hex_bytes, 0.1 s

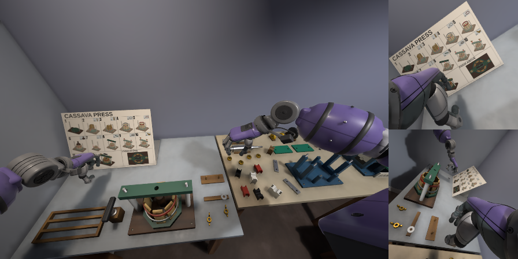R 164 404 336, -1 100 0, -97 -1 23, 31, tips 15 23 125, 24 69 126, 6 70 125, -10 40 66. L -414 493 300, 3 100 2, 14 2 -99, 25, tips 17 -19 107, 16 -75 108, 6 -43 75, -10 -40 66. Base. Camera 606, 0 65 76, 100 0 0

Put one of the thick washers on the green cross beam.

800800800800800800AC88008008008008008008008008008008008007087888DE7F17EB77AC64800800800807814800800800800800800800800800800
